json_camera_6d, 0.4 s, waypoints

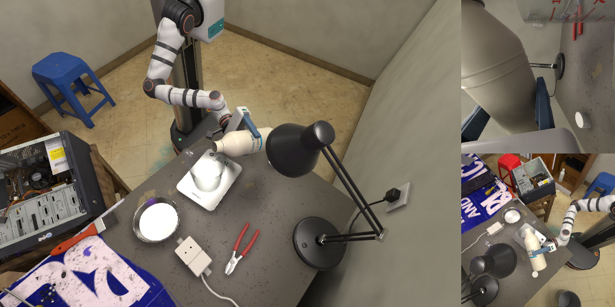R 52 -9 742, 45 77 -45, -36 62 69, 77. Camera 1515, 5 -53 -84
{"arm": {"position": [0.052, -0.009, 0.742], "rotation": [-0.815, 0.152, -0.559, -0.359, 0.624, 0.694], "gripper": 0.077}}

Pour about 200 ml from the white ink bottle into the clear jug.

{"arm": {"position": [0.060, -0.016, 0.739], "rotation": [-0.856, 0.235, -0.461, -0.247, 0.597, 0.763], "gripper": 0.067}}
